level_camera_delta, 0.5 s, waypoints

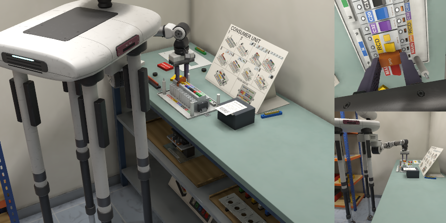R 42 975 2017, 0 100 0, -87 0 -50, 35. Base. Camera 1077, -1 50 87, 100 3 0

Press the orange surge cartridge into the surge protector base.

R500510500500500500491 B500500500
